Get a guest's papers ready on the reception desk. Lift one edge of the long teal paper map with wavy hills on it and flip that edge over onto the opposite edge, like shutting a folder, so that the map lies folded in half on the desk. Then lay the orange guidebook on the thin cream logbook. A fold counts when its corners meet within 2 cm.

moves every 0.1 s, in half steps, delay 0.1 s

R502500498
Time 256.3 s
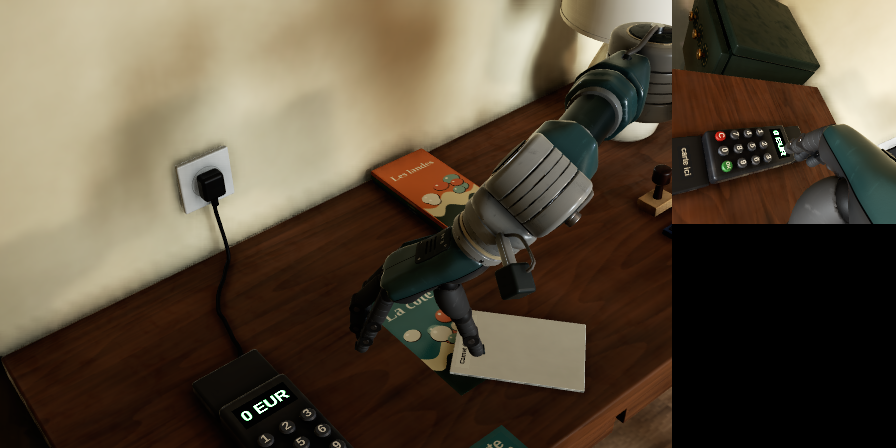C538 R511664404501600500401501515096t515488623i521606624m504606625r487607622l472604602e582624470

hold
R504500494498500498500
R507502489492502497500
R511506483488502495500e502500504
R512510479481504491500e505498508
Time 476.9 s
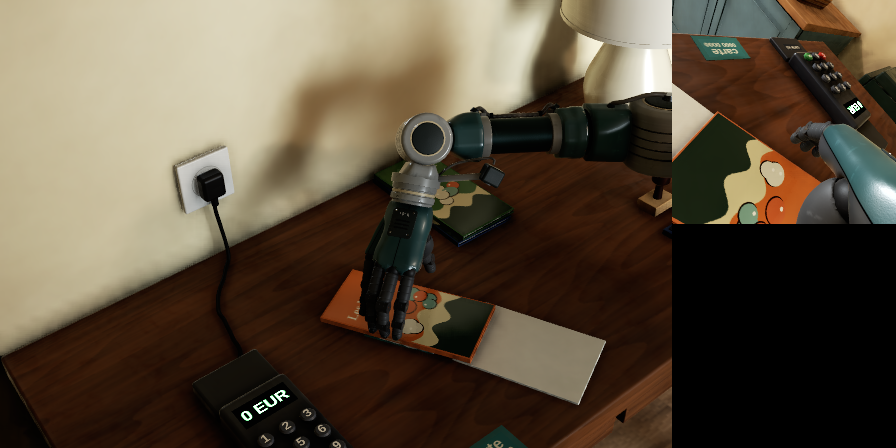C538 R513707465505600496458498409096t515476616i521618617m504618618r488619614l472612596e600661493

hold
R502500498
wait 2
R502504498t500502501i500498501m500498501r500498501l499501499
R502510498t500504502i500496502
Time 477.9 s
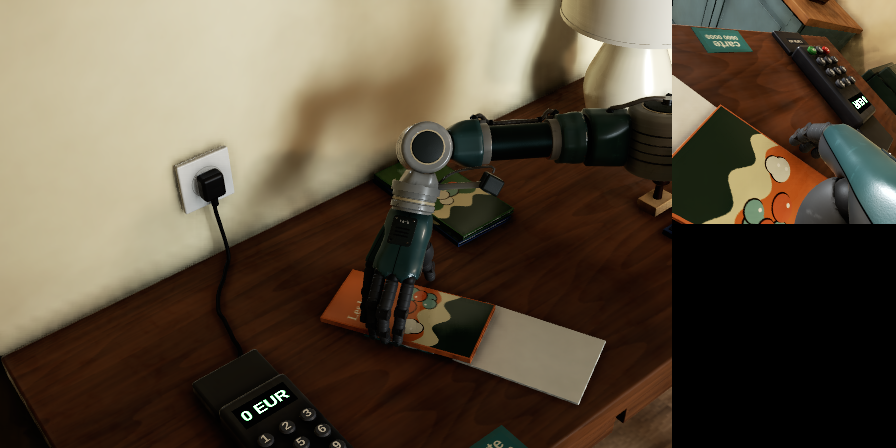C538 R513710465505600496457499410096t515478618i521615618m504616619r488617615l472611598e600663493

Rl500503498
hold
hold
Rt500506503i500492504m500495503r500496503l500495504
Rt500511506i500487507m500489506r500490506l500490507
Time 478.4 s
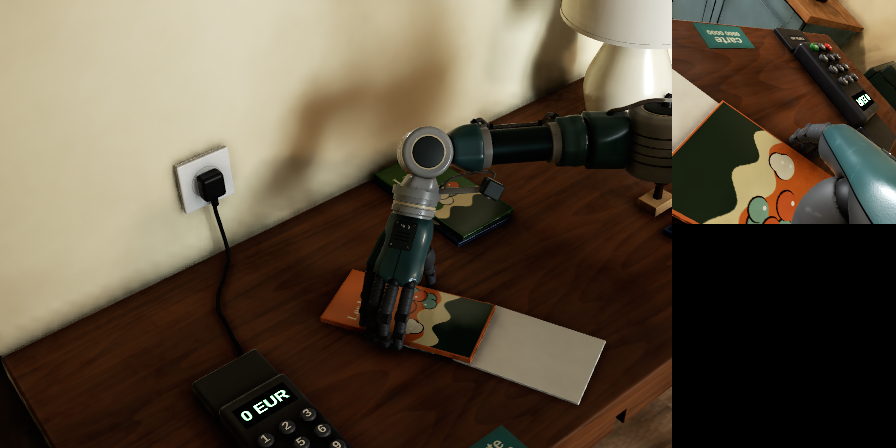C538 R513712465505600496457499410096t515478618i521616618m504616619r488617615l472614595e600663493

Rt500512506i500487507m500489506r500489506l500490507
Ri500497501m500493502l500495504
R502500498t500503500m500503498r500497501
Rt500506501i500499500r500501500
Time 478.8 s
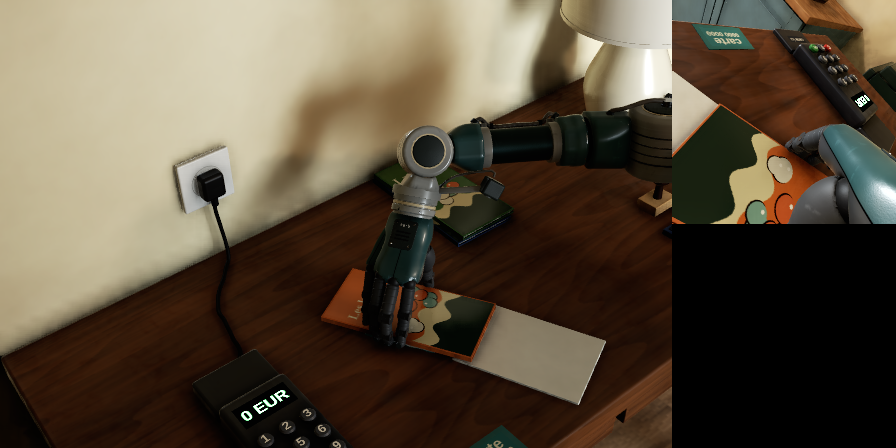C538 R513711465504600496457498410096t515484622i521607624m504607625r488607621l472604602e600663493

Ri500499500
Rt500510504i500495502m500497502l500499501
Rt499509503r500499500
hold
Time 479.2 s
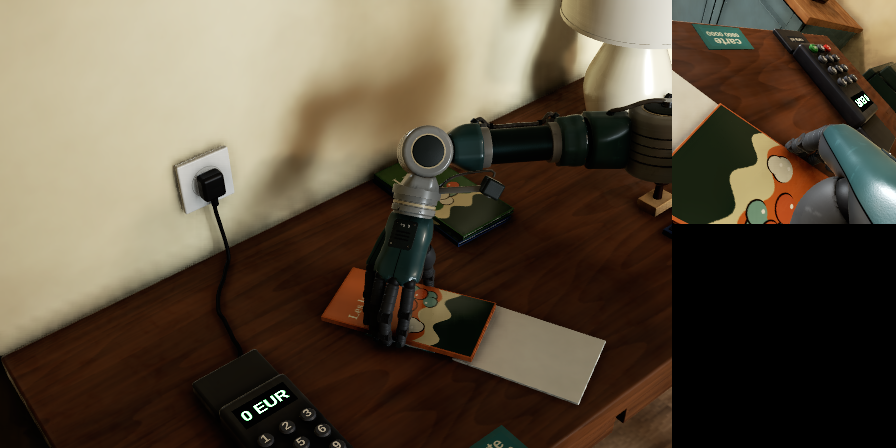C538 R513711465504600496457498410096t515485622i521608623m504611622r488609621l472602603e600663493

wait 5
R502498498
R502496498
hold
R502494496
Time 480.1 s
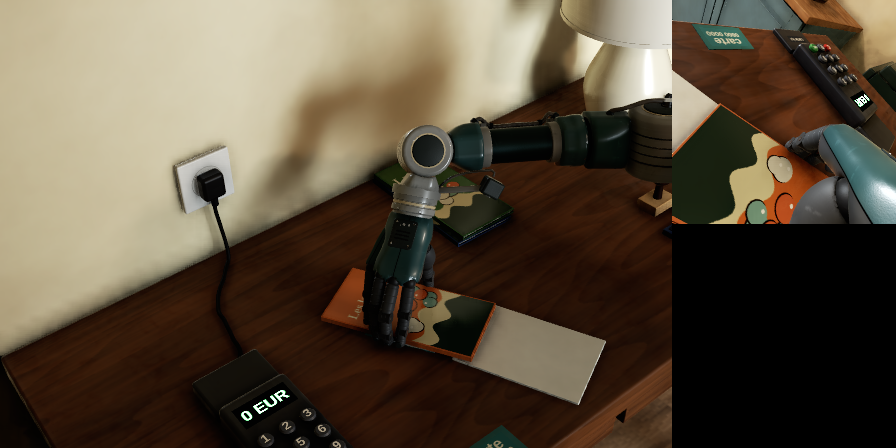C538 R513711465505600496457499410096t515486622i521608623m504608624r488608621l472601604e600663493

R502492496
R502490496
R502490498
R504488498
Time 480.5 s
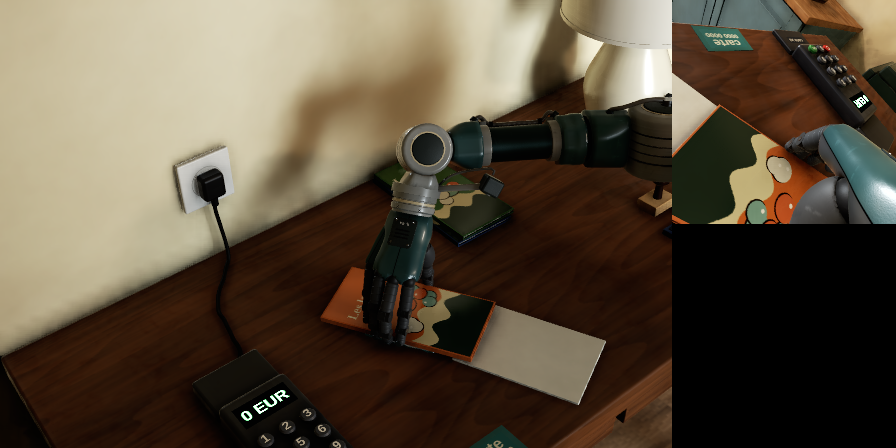C538 R513710465505600496457499410096t515486622i521607624m504609624r488608621l472601604e600663493

R504488498
R502486496t500509503i500493502m500494501l500497502
R500482496t501507502m500494501l499500500
R502478498l500501500
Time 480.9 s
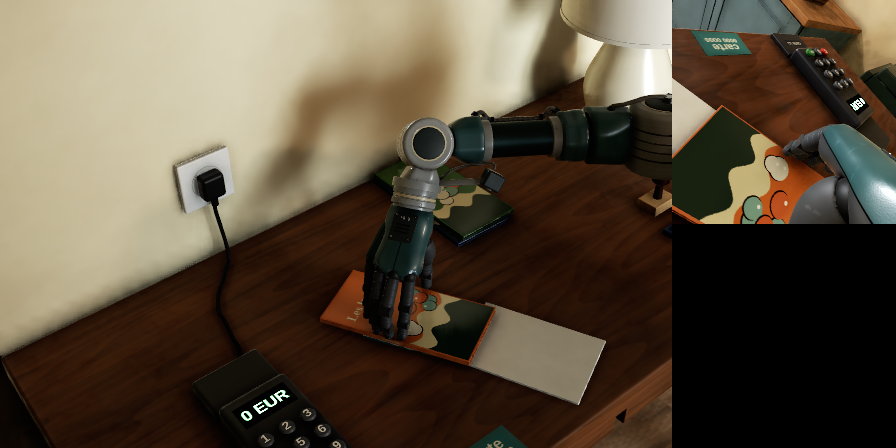C538 R513708465505600496457499410092t515495625i521600626m504605625r488607621l472600604e600662493

R504482498t500495499i500503499r500495501l500502499
R504490498
R502496498
hold
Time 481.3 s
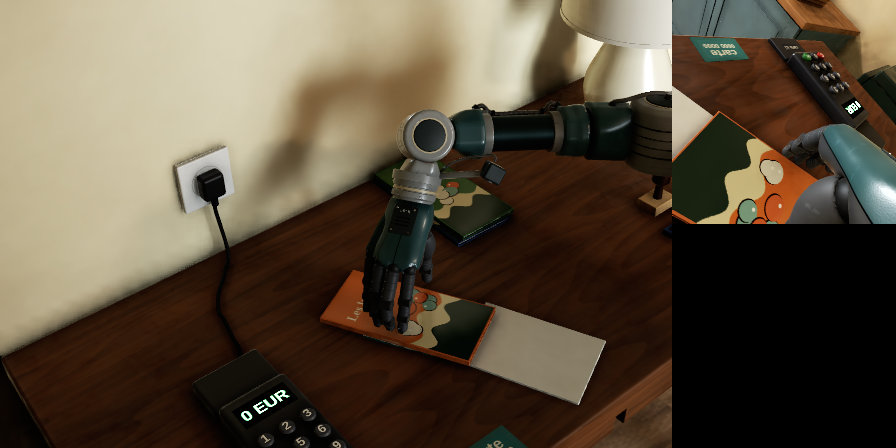C538 R513705465505600496457499410093t515493625i521601625m504602625r488603622l472602604e600661493

hold
R502500498502500502500t500499500i500501500m500501500r500501500l500501500
R502502496502500506500t500494498i500506498m500507499r500507499l500504497
R502502496502502506500t500487494i500511494m500512495r500512495l500510494
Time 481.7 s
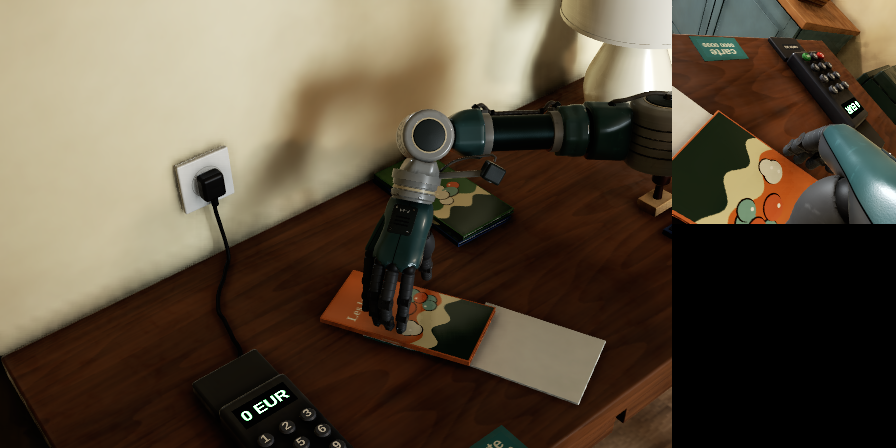C538 R513705465504600497457499410096t515491624i521603625m504602625r488603622l472601604e600661493

R504502496502502506500t500486493i500514493m500514494r500513493l500510493
R502502498504500506500i500512493r500508495
R502504498505500508500i500505496m500505497r500505497l500504497
R502502496505500508500l500504497
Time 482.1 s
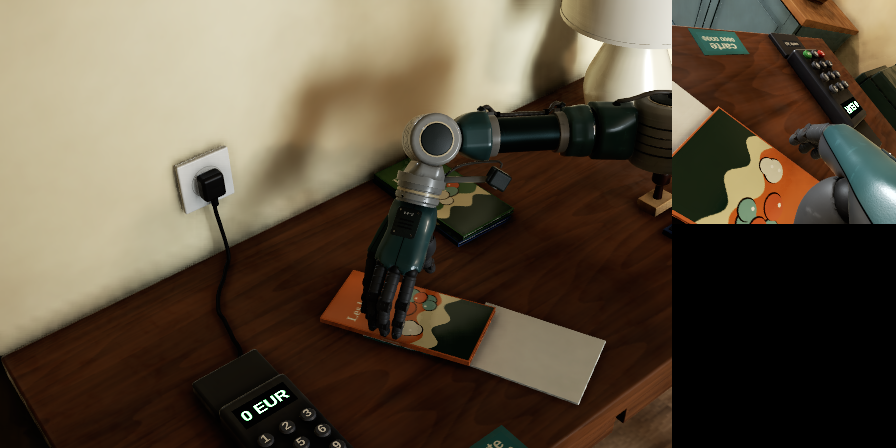C538 R513706465500600499457499410096t515477617i521617618m504617620r488617616l473608600e602661495

R502502496502502506500
R502502496502502506500l499504497
R502504496502502506500l499504497
R502500496502500504500
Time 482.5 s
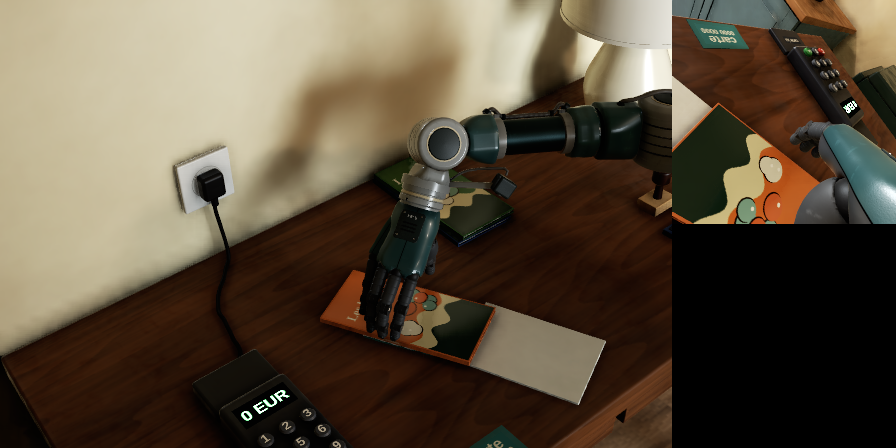C538 R513707464495600501456499410096t515477617i521616617m504618619r487618615l473612597e604662496

hold
hold
R502500498
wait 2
R502504498t500502501i500500501m500498502r500498501l500499501
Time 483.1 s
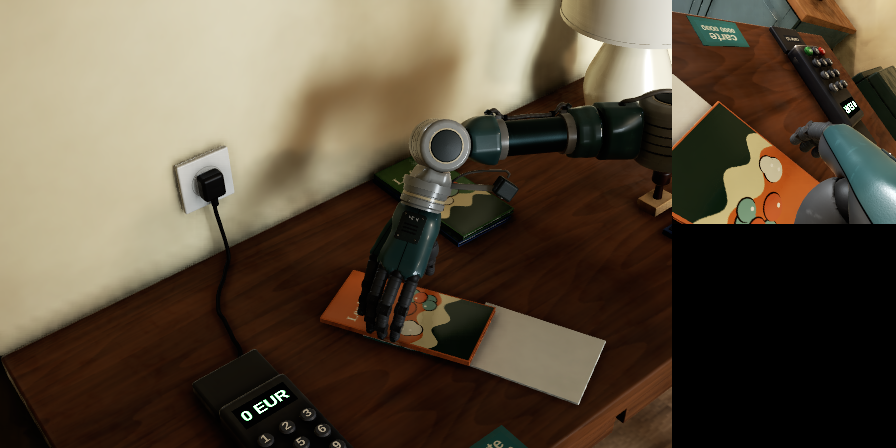C538 R513707464494600502456499410096t515477617i521616617m504618619r487618615l472614595e604662497

R502512498i500502499m500499500
R502518498t501507503i500499501m500498501
R502518498t501501500i500499500r500499501
R502514498t500503501i500497502m500498501
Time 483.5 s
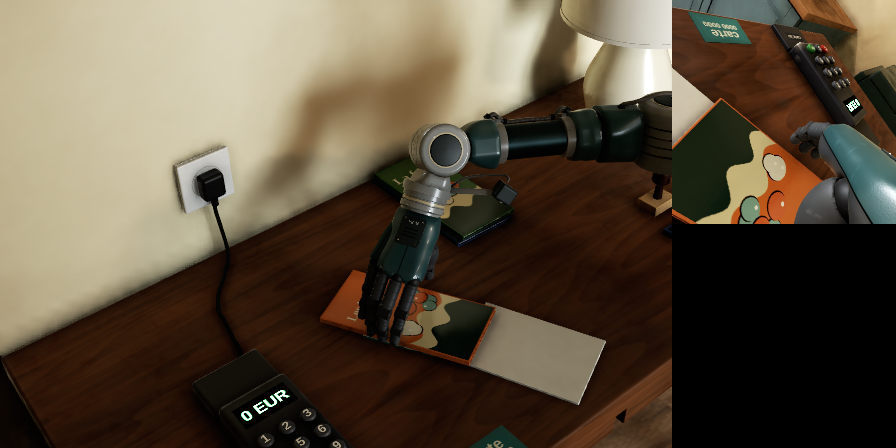C538 R513710464494600502456499410096t515480619i521617617m504616619r488616616l472613596e604664496

R502510498t500504502i500497502m500498501
Rt500504502
Rt500498499i500501500m500501500
Rt500495498i500501500
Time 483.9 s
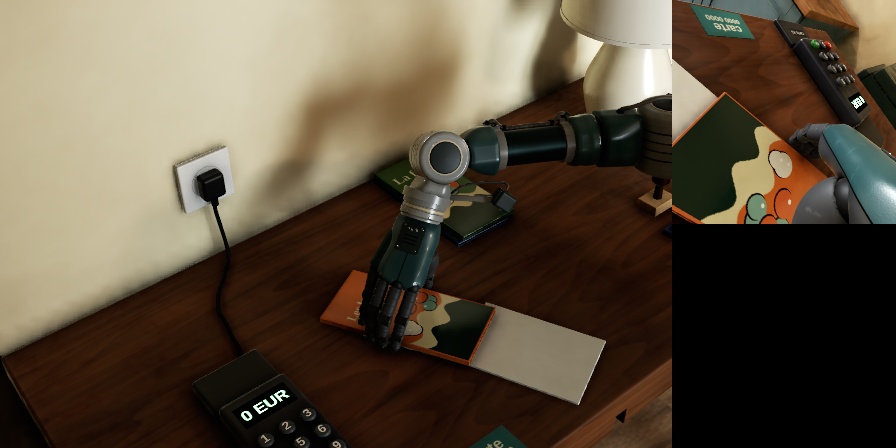C538 R513712464494600502456499410096t515484620i521614619m504614620r488616616l472613596e604664496

hold
hold
Rt500502501i501496502m500496501
Rt500507503
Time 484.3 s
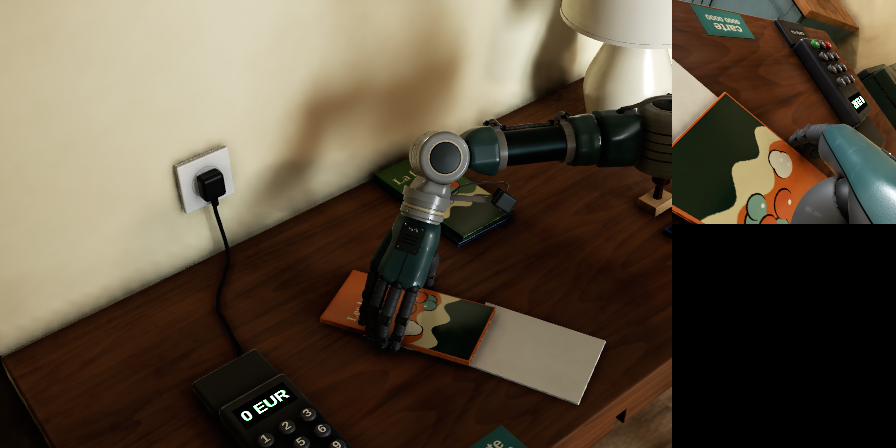C538 R513712464494600502456499410096t515479618i521615619m504615620r488616617l472613596e604664496

Rt500506503i501496502m500496501
Ri500496502m500496501
Ri500496502
Ri499496501m500497501
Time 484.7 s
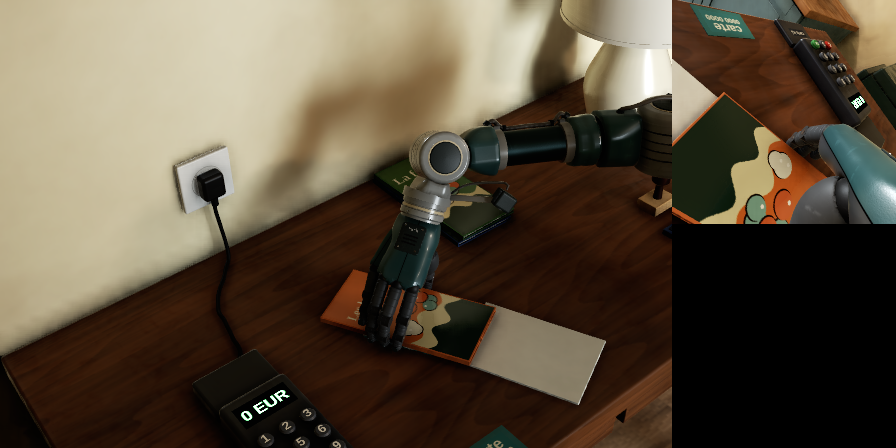C538 R513712464494600502456499410096t515485621i522610622m504610622r488616617l472613596e604664496

Ri499496501m500497501
hold
Rm500497501
Rt500502501m500497501
hold
Rm499497501
hold
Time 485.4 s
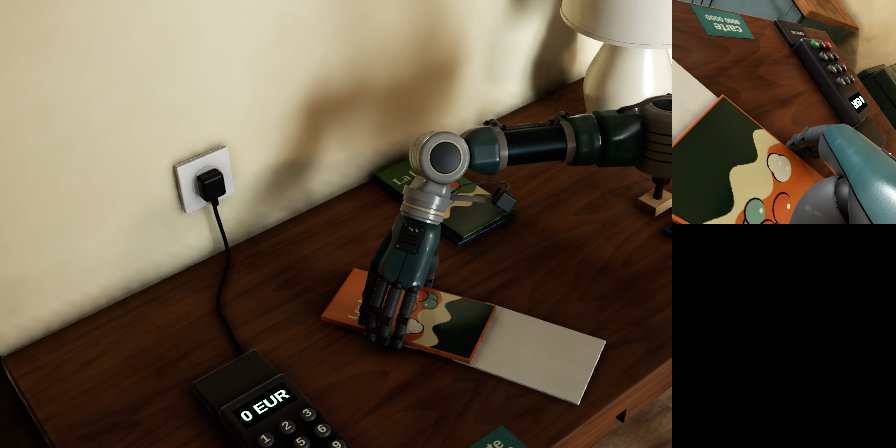C538 R513712464494600502456499410096t515483621i521607623m504606623r488616617l472613596e604664496

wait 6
R502500498
R502502498
hold
hold
Rt500507503i500492502m501492501
Rt500508503
hold
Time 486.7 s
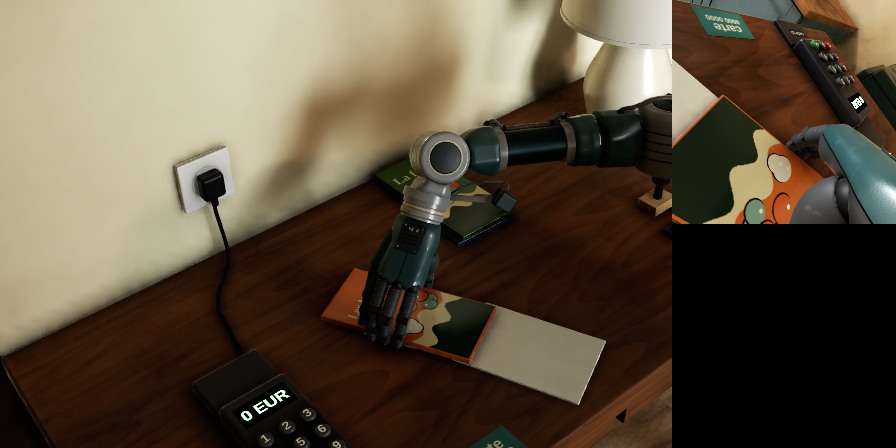C538 R513712464494600502456499410096t515483621i521605623m504605623r488616617l472613596e604665496

Rt501510504i500495502
R504502498502500500500
hold
Rt500509503
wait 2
R504500500
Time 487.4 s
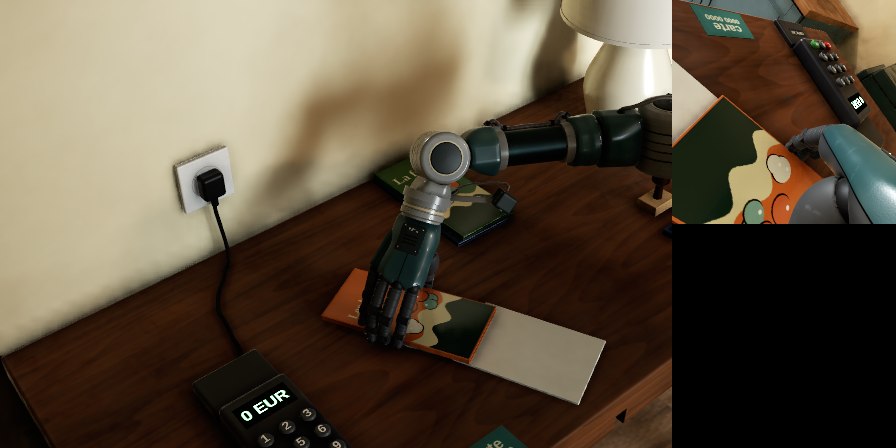C538 R513712464494600502456499410096t515483621i521605624m504605623r488616617l472613596e604664496

hold
R502498498
R502496498
hold
R502494498
R502492498
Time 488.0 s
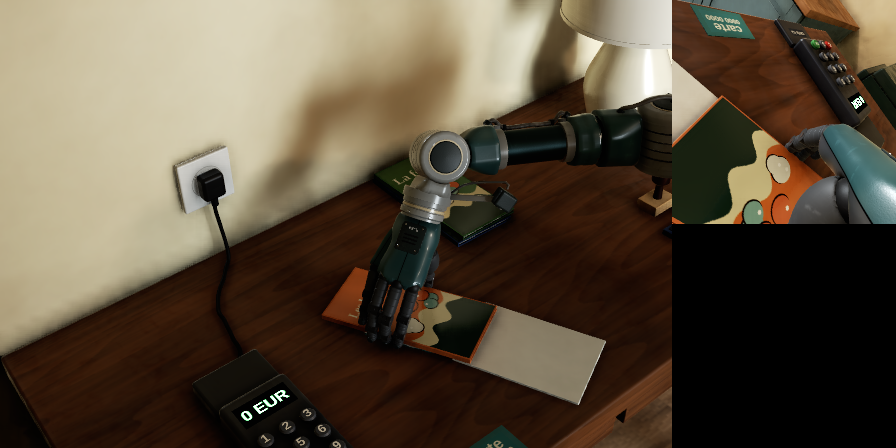C538 R513712464494600502456499410096t515483621i521605624m504604623r488616617l472613596e604664496

R502488498
R502488496
R502486496
R502486496
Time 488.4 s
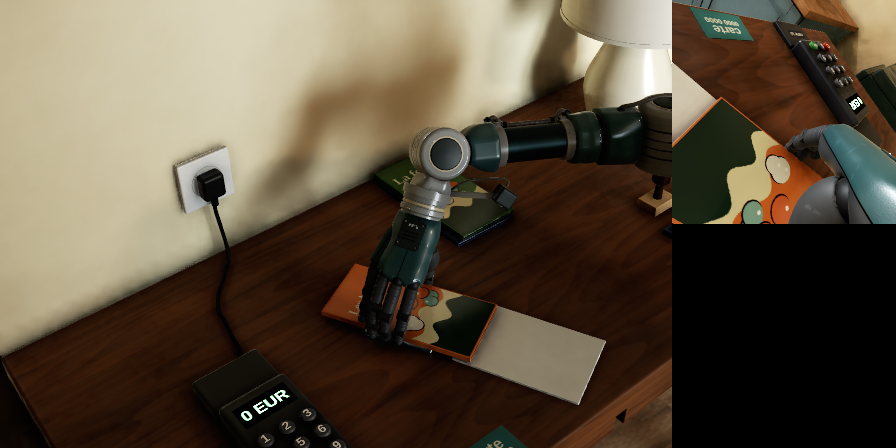C538 R513710465494600502456500410096t515483621i521605624m504604624r488616617l472613596e604664497

R502484498
R504484498
R504482498
R504484498
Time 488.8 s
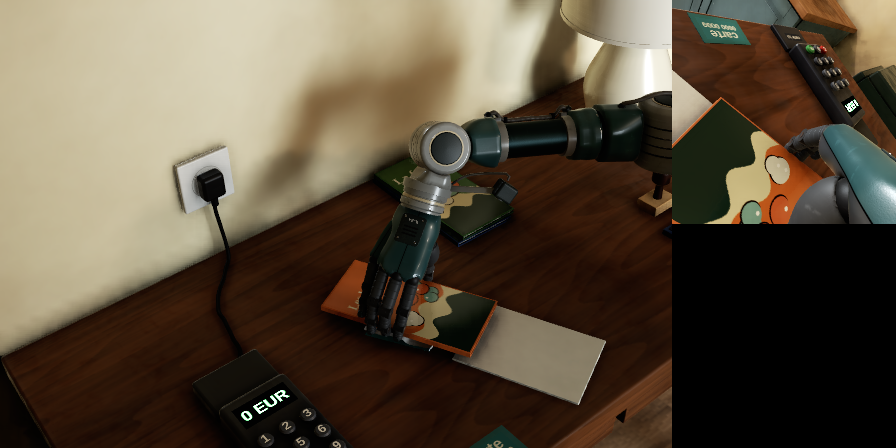C538 R513708464494600502456499410096t515486622i521602624m504602624r488616617l472613596e604663497

R502484498
hold
hold
hold
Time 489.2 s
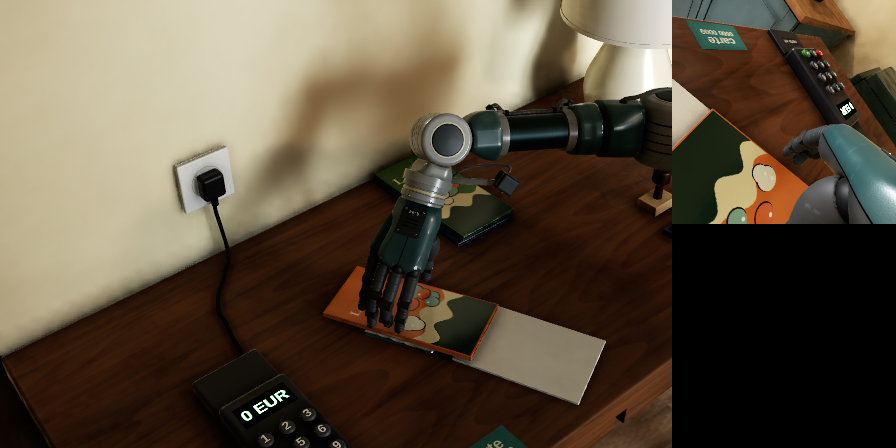C538 R513705465494600502456499410092t515492624i521600625m504599624r488616617l472613596e604662497

R504500498500500498500t500498499i500503500m500505501r500488505l499492506
R504502500498500496500t500493498i500508498m500510500r500494504l500494504
R504502500498500496500t500486494i500513494m500515496r500501499l500500499
R504502500498500496500t497486493i500513493m500514494r500509495l501505496
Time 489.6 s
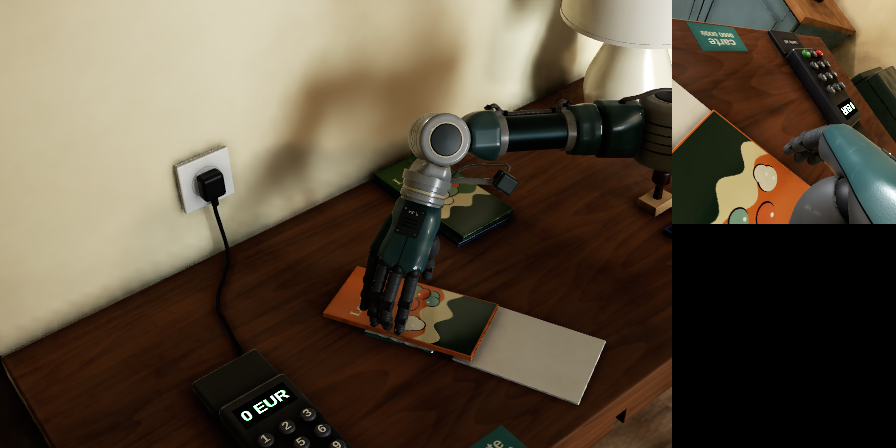C538 R513705465496600501456499410096t515488623i521605624m504605625r488609620l472606601e604662497

R504502500500500496500r500508495
R504502500500502494500t500496497
R504502500498502494500l499504497
R504502500
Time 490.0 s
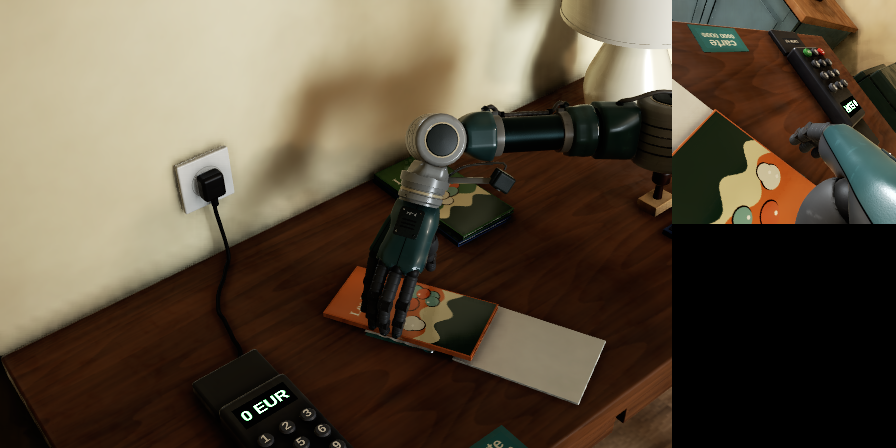C538 R514706465500600500455500411096t514477617i521617618m504617619r488618615l473611598e603662496

R504504500498500496500l499504497
R504502500500500496500
R504502500500500496500
hold
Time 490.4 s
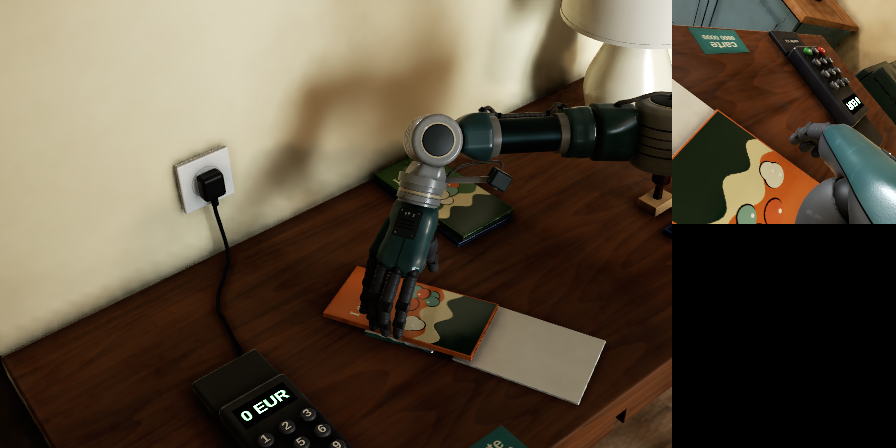C538 R514707465502600499455500411096t515477617i521617618m504617619r488618615l472615595e602662495

hold
hold
R502504496t500502501i500499500m500499500r500498501l500498502
R502512498t500505502i500497501m500498500
R502518498t500501500i500499501m500498501
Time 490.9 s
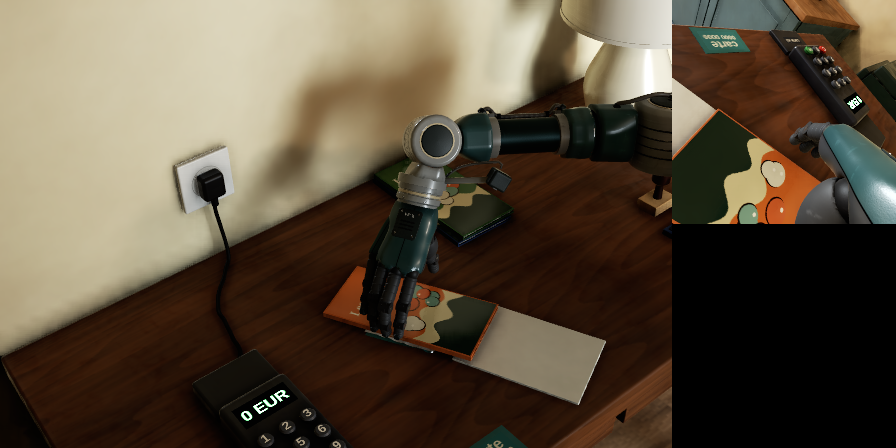C538 R514708465503600499455500411096t515478618i521615618m504616619r488617616l472613596e602663495

R502520498t500501500i500501500m500500501
R502516496t500503501i500499500m500499500
R502512498t500506503i500497501m500498501
Rt501499500i500499501m500500501
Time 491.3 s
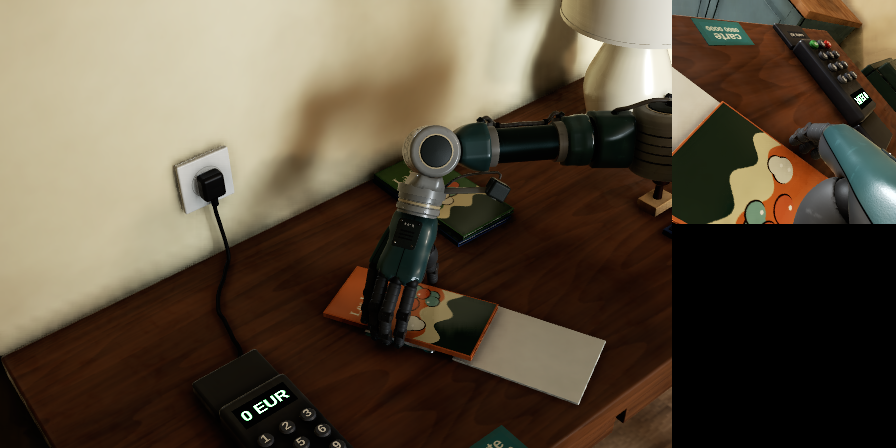C538 R514712465503600499455500411096t515482619i521614619m504615620r488616616l472613596e602665495

Rt500497499i500501500m500501500
Rm500501500
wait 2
Rt500505503i500495503m500494503r500495503l500495504
Rt500510506i500490506m500489505r500490506l500490507
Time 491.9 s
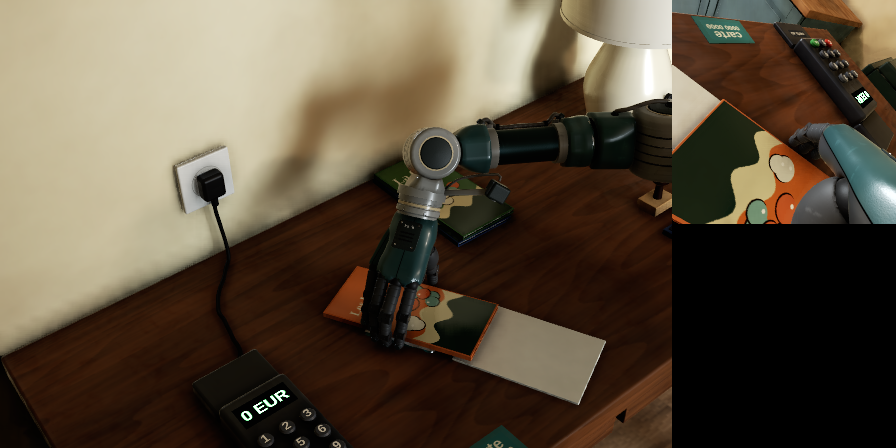C538 R514712465503600499455500411096t515479618i521615619m504616620r488616616l472613596e602665495

Ri500489506m500488505r500489505
Rt500506503i500496502m500499501r500494503l500496503
Rt500507502i500496501m500497501r500494501l501497502
Rt500511503i500494502m500496501r500497501
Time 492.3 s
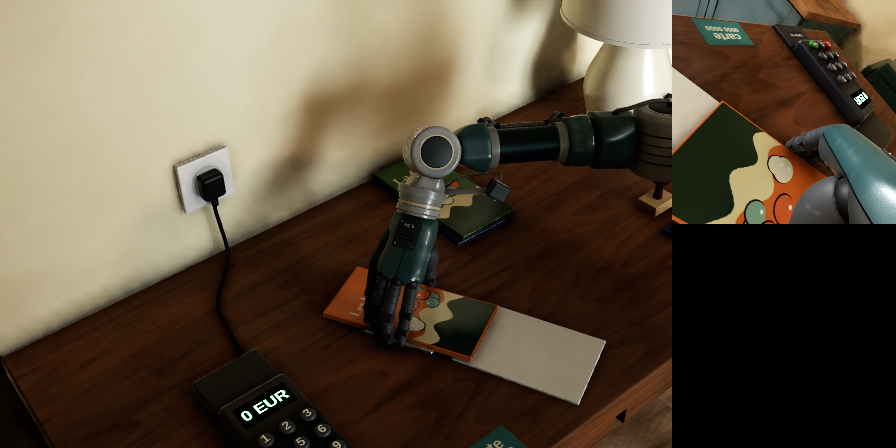C538 R514711465502600499455500411096t515484622i521608623m504608624r488607621l472603603e602665495

hold
Rl500499501
hold
hold
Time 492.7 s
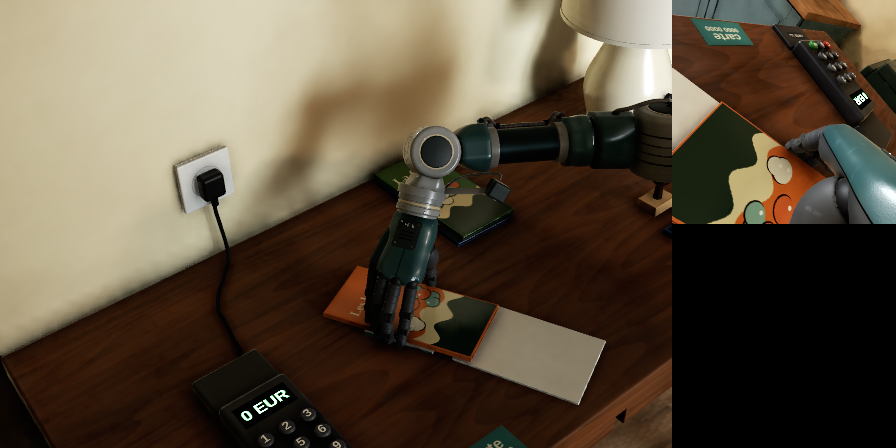C538 R514711465502600498455499411096t515485622i521607624m504607625r488606621l472601604e602665495

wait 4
R504500500
R504498500
hold
R502498498
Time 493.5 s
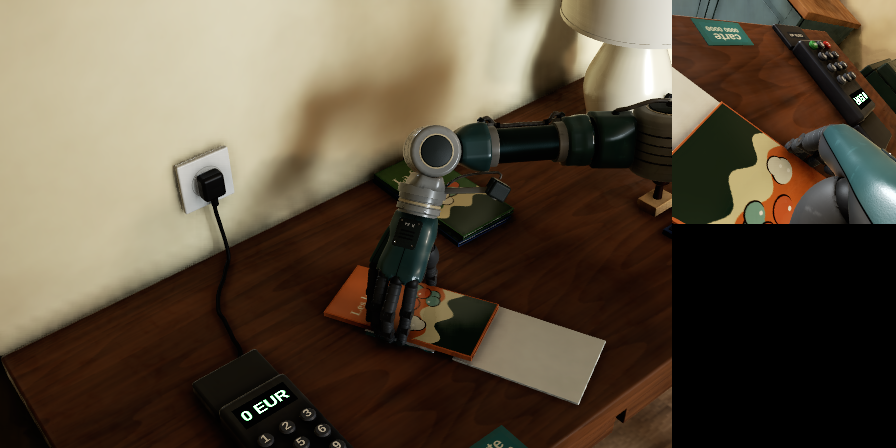C538 R514711466502600499455500411096t515485622i521607624m504607625r488606621l472599605e602665495

hold
hold
R502496496
R502494496
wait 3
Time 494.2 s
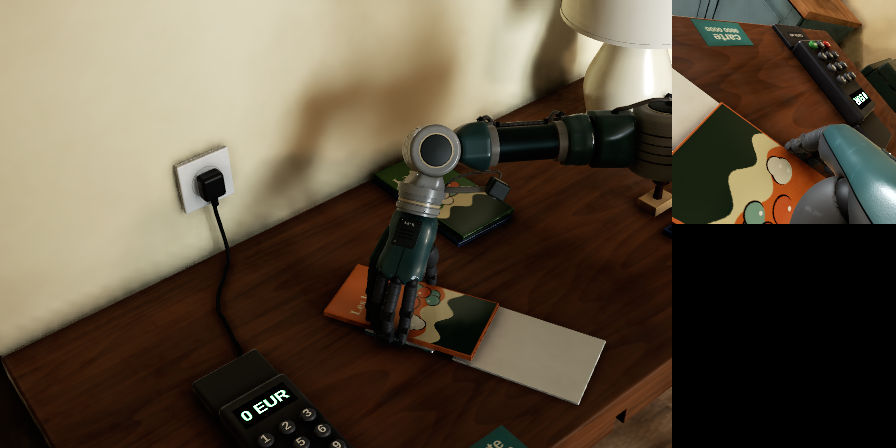C538 R514711465503600499455500411096t515484622i521606624m504606625r488606621l472599605e602664495

R502494498
R502492498
hold
hold
hold
